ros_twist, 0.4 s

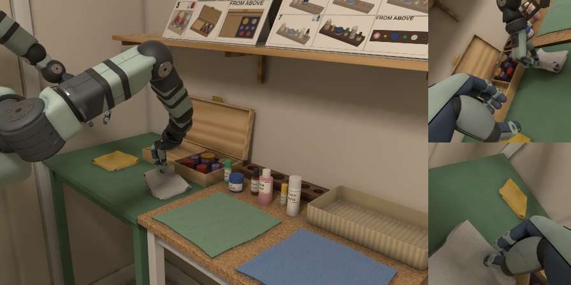R 544 -130 857, 0 0 -100, 26 97 0, 0, tips 12 30 105, 17 43 106, 4 42 106, -11 39 102. L 471 61 1001, 9 -7 -99, -75 66 -11, 31, tips 13 -17 104, 17 -61 105, 3 -61 105, -11 -61 102. Base. Camera -359 -899 1339, 81 50 -32, 53 -85 1

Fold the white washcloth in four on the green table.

right_twist: {linear: {x: 0.024, y: 0.085, z: -0.078}, angular: {x: 0.00, y: 0.00, z: 0.00}}
right_gripper: {position: 0.000}
right_thumb: {thumb_x: 0.000, thumb_y: 0.000, thumb_z: 0.000}
right_index: {index_x: 0.000, index_y: 0.000, index_z: 0.000}
right_middle: {middle_x: 0.000, middle_y: 0.000, middle_z: 0.000}
right_ring: {ring_x: 0.000, ring_y: 0.000, ring_z: 0.000}
left_twist: {linear: {x: 0.000, y: 0.000, z: 0.000}, angular: {x: 0.00, y: 0.00, z: 0.00}}
left_gripper: {position: 0.031}
left_thumb: {thumb_x: 0.000, thumb_y: 0.000, thumb_z: 0.000}
left_index: {index_x: 0.000, index_y: 0.000, index_z: 0.000}
left_middle: {middle_x: 0.000, middle_y: 0.000, middle_z: 0.000}
left_ring: {ring_x: 0.000, ring_y: 0.000, ring_z: 0.000}
cmd_vel: {linear: {x: 0.000, y: 0.000}, angular: {z: 0.000}}
